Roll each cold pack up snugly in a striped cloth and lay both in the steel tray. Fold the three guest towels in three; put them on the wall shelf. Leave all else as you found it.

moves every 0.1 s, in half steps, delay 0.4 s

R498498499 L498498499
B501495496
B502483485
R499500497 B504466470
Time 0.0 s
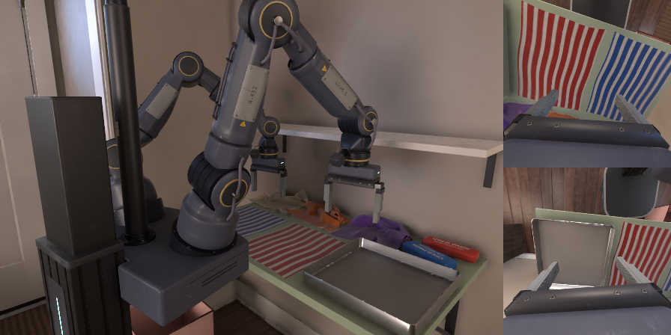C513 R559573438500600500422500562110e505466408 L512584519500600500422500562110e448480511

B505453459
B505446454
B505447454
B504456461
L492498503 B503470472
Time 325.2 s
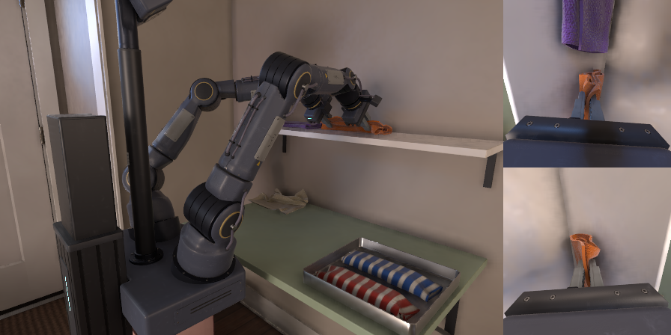C513 R598527525559563551453578459009e516491432 L573527554559563551548422541008e460499521

R495502496497500503500
hold
hold
R500496500500500500510 L497498501497500501510
R501494503500500500514 L501496503497500501515
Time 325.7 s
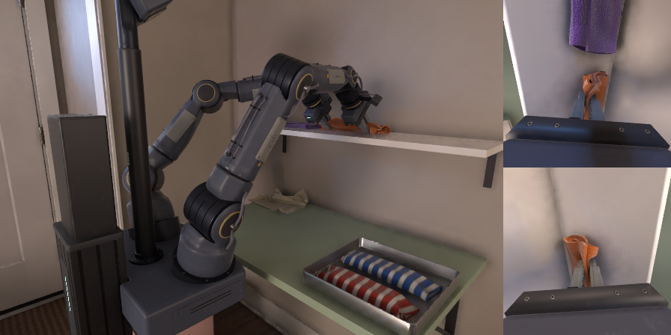C513 R597529524555569548448573455009e517491433 L572529553555569547552427545009e462501522

R503494503 L500494504
R503492503498502499521 L500494504500500500514
R500492504 L501492503
R498492506 L501494503
R499494502
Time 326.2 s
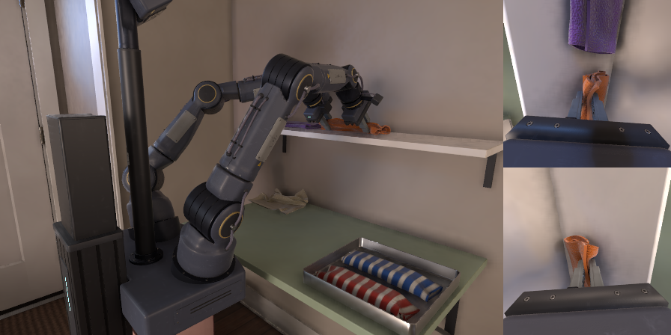C513 R597529524554569548448572455009e517492433 L572529553555570547553428545023e462501522

hold
R493496497 L493496495
R488498493 L488496491
R483498487 L482498487
R480498484 L478498485
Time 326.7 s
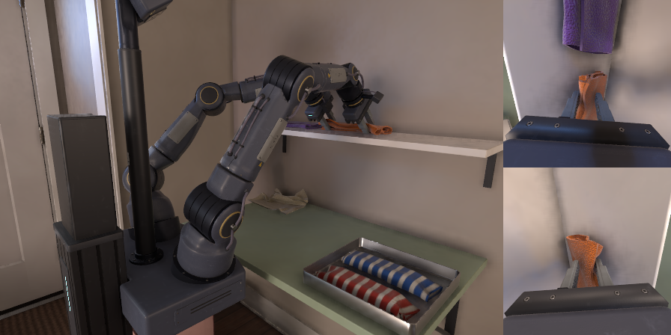C513 R598528525555569547447572455030e518492435 L573528554554570547553428545030e464503522

R477498483 L477498483
R475498482 L477498483
R475498480 L477498483
R475498480 L475498480
R475492482 L475492480
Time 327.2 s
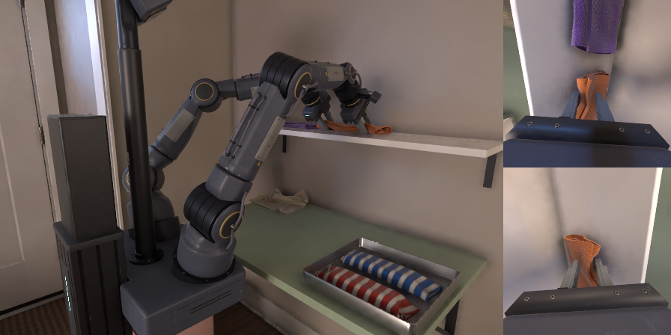C513 R595527522555569547448572455030e516491432 L570527551555569547553428545030e460500522

R475488482 L474490479
R475486482 L475486482
R477486483 L477488483
R483492489 L485490490
R493496495
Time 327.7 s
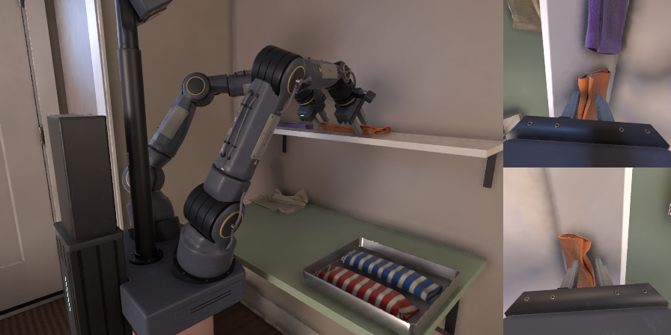C513 R589527517555569547447572455030e511488426 L564527546555569547553428545030e454495521

hold
hold
R498494499 L496498499
R501488503
R507480505500498500500
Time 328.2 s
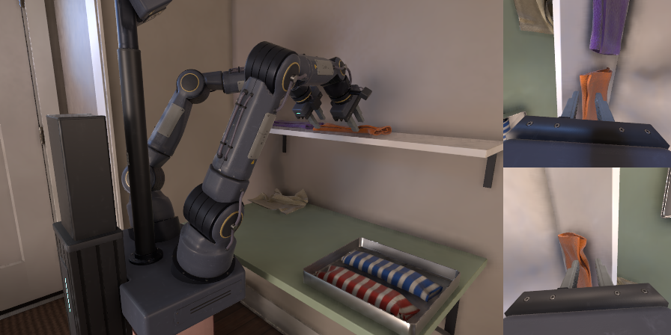C513 R586525514555569547447572455030e508487422 L561525543555569547553428545030e450493520

R512476507
R516474508
R519478512
R525486514
R530496516
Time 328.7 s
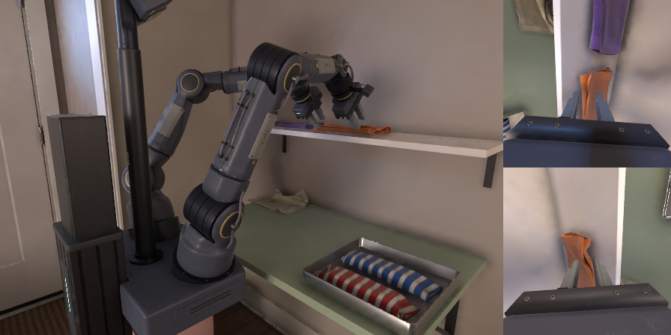C513 R587522515554569547448572454030e509487423 L561525543555569547553428545030e450493520

R528502517
R523506513
R511508506500500500500
R502508501
R496512500
